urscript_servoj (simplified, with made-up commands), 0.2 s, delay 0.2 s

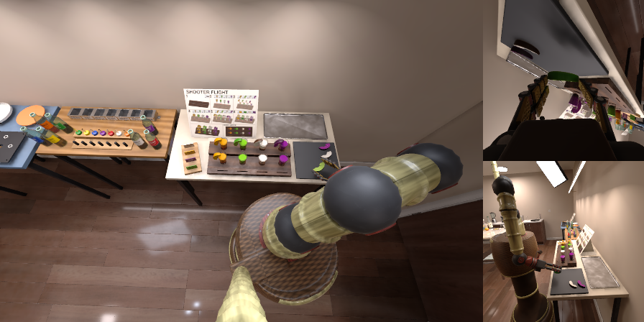R joints 89 14 81 73 78 56 -12, 261 -392 96, 81 6 -59, -33 87 -37, 69. Torso joints 425. Camera 29 161 1036, 41 -16 -90, -37 -93 0
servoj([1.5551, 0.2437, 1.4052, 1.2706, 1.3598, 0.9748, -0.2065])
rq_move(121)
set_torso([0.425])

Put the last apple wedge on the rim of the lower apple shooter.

servoj([1.4144, -0.0607, 1.5995, 1.4262, 1.4685, 1.0116, -0.7478])
rq_move(124)
